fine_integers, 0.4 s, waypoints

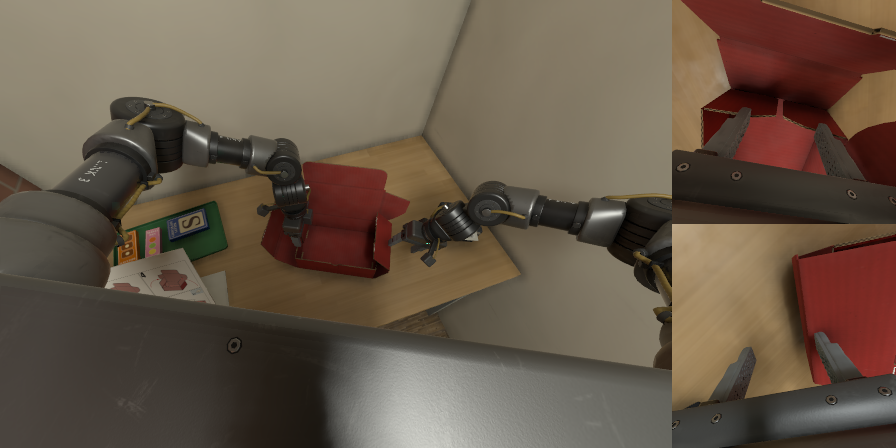R 459 -149 871, 7 39 -92, -1 92 39, 70. L 466 167 872, 0 0 -100, 100 0 0, 75. Base. Head 8 60. Camera 114 8 1564, 49 7 -87, 14 -99 0
45940,-14893,87098,24,30064,6053,6966,46612,16742,87180,22249,22144,41,7521,0,0,0,1358,10528

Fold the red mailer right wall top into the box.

46050,-8318,86598,11,30091,6033,6176,46244,16781,86452,22305,22073,18,7556,-5,0,6,1365,10526
